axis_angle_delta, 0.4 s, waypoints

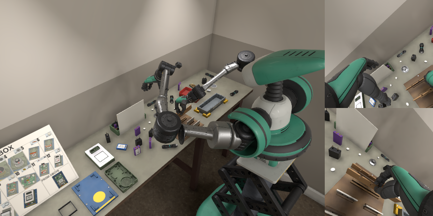R 510 74 91, 0 0 -100, 100 7 0, 0, tips 15 40 124, 23 54 125, 6 54 125, -10 42 57, -22 41 51. L 579 211 269, 0 0 -100, -100 0 0, 96, tips 15 12 123, 21 -106 124, 4 -106 125, -13 -107 122, -28 -104 102. Base. Camera -204 863 964, 58 -52 -62, -67 -74 0

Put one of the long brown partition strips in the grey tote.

right position: -0.5 -14.9 1.5; rotation: 0.41 -0.85 -0.33 1.1; thumb: 0.1 1.2 -0.5; index: -0.1 -0.7 -0.2; middle: -0.1 -0.5 -0.2; ring: 0.0 0.0 0.0; little: 0.1 -0.1 0.0
left position: 0.0 -0.1 0.1; rotation: 0.39 -0.89 0.23 0.1
base: 0.0 0.0 0.0
